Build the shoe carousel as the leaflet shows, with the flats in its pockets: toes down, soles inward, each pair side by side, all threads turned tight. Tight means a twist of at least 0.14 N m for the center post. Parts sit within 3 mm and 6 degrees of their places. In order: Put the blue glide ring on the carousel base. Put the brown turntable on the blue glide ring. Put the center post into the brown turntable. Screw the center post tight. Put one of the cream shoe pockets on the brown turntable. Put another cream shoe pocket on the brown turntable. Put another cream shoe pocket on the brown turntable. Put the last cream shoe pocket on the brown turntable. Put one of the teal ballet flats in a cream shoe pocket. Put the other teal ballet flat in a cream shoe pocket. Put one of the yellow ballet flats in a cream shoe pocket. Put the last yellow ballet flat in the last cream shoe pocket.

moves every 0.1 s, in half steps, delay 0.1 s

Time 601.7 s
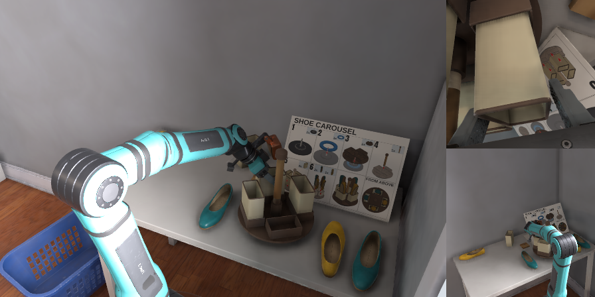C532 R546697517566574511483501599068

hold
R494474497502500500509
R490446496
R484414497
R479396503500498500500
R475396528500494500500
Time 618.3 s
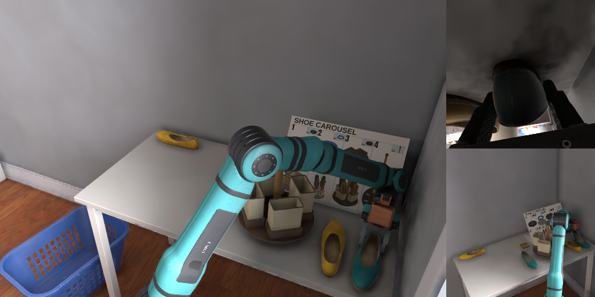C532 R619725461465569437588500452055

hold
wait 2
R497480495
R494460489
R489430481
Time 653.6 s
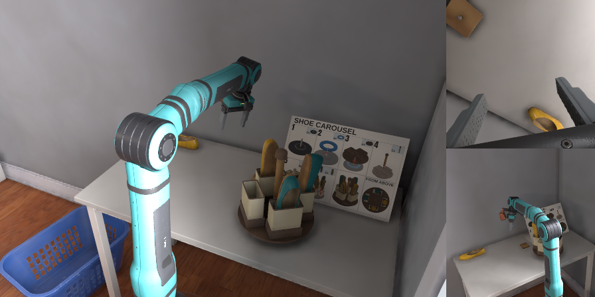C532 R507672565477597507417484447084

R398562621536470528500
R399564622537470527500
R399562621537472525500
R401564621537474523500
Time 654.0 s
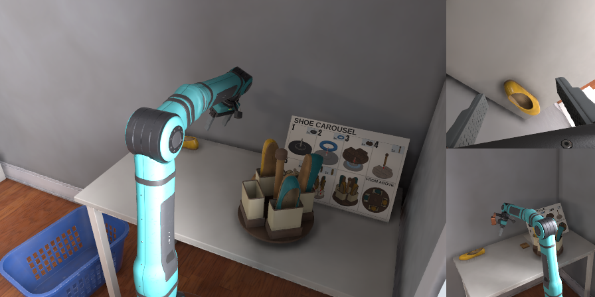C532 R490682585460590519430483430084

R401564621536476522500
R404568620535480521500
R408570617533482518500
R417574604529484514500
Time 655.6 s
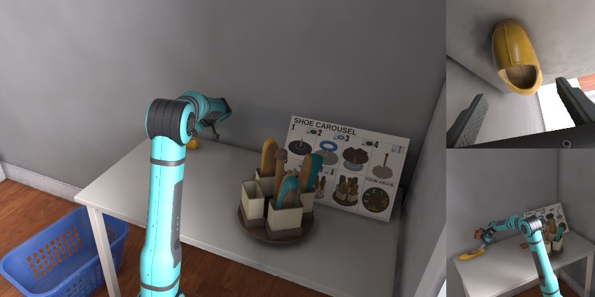C532 R460713623437570535451500413084

R475564512
R482550508502498499500
R489530504
hold
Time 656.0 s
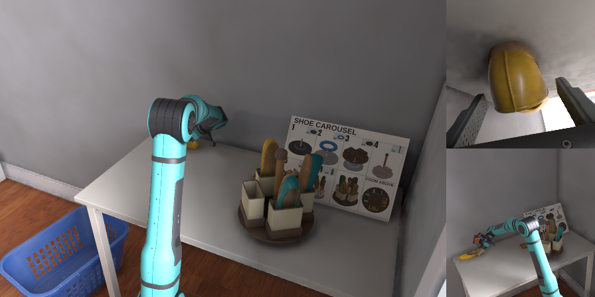C532 R456724625437570535452500413084

hold
hold
R499496498500500500460
hold
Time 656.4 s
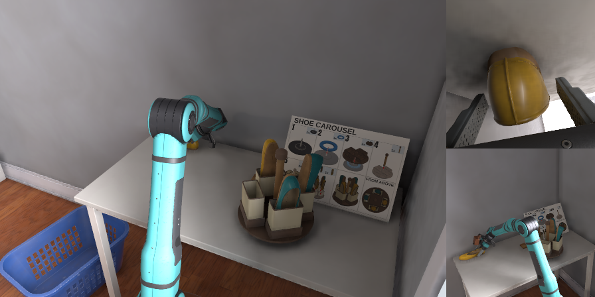C532 R456725625437570535452500412082

hold
hold
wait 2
R501474497
R503450494501500497500
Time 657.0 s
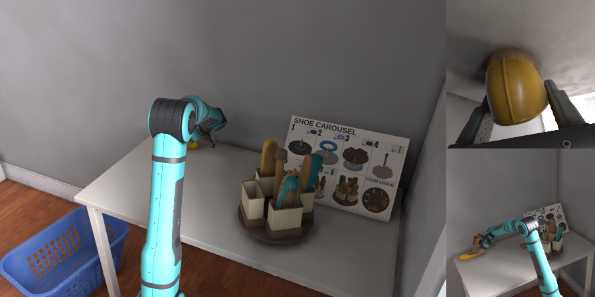C532 R456725625437570535452500412057

R512418475501500490500
R524400453504498482500
R542396422506496474500
R556400401507494467500
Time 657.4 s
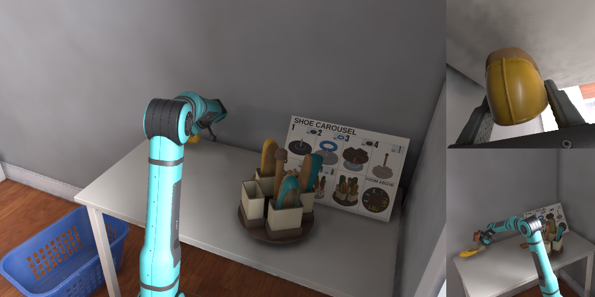C532 R458713621442573535452504412057

R565412384506494460500
R569420376505494457500
R572426372503492453500
R574428369502490450500
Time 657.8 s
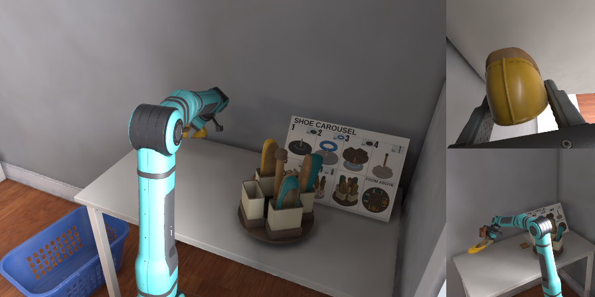C532 R468699602458583536458517411057

R574428369501490449500
R575426368499488446500
R574424369496488446500
R574422371495488444500
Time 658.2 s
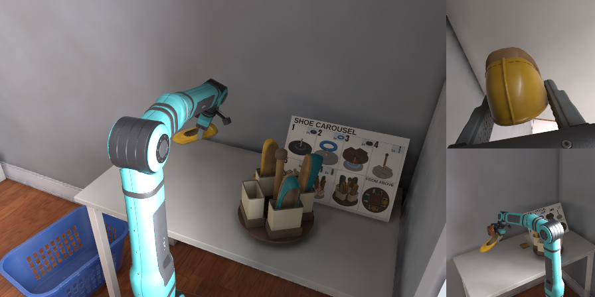C532 R481687581481592535470529409057

R573420369492488446500
R572418370490488445500
R572416368488486445500
R571416367487486445500
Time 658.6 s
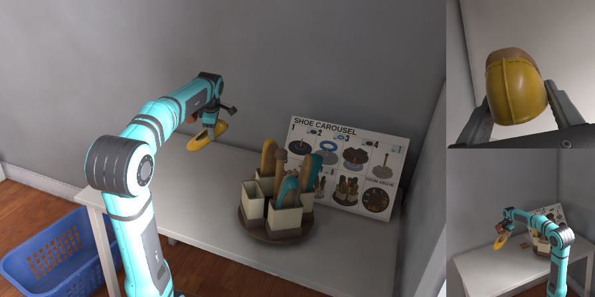C532 R493674560507595531487532406057

R571418365486488447500
R569420365484488447500
R568424362483490450500
R567424361480490452500
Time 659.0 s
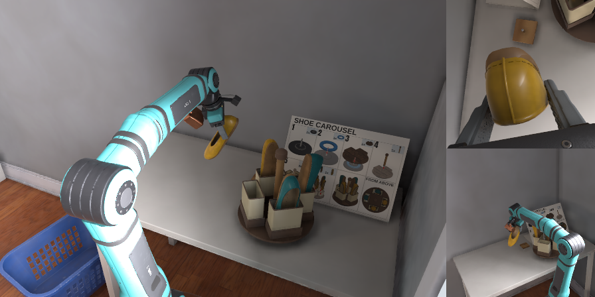C532 R504661538533591525503526403057

R567428359480492455500
R567430359479492456500
R567438358480494460500
R564444361480496463500
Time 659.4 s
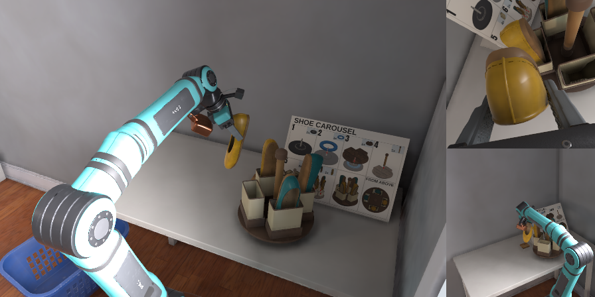C532 R515650516554582519514513402057

R557460375484496471500
R545478394487498478500
R530504428490498484500
R517522458
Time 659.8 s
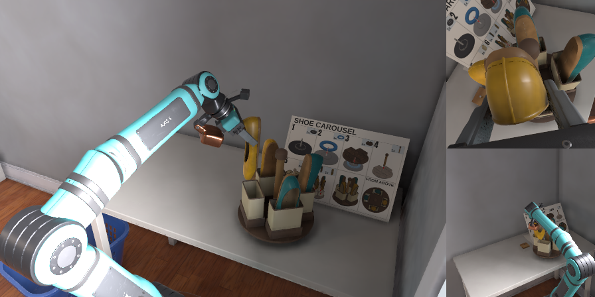C532 R524644496566574514517503402057

R509524481
R505514493498500498500
hold
hold
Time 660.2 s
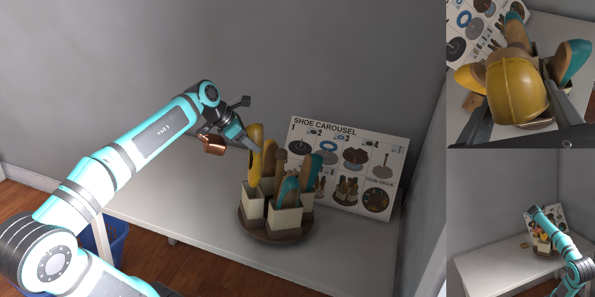C532 R526647492568572512517500402057

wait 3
R500498500
hold
hold
R502514500
R504532501498502500500
R504554501
R504570501
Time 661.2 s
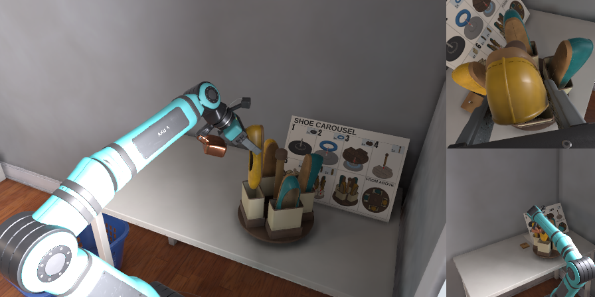C532 R526649492569572512517500402057

R502580500
R498584500500500498500
R492582499501500496500
R487580496501500492500
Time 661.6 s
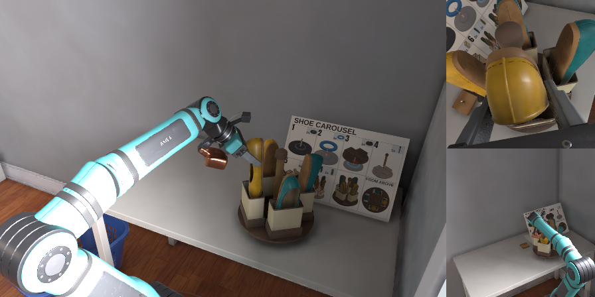C532 R527662493569572511516499401057

R485572495502500490500
R485562495502498488500
R486548498502498490500
R488534498
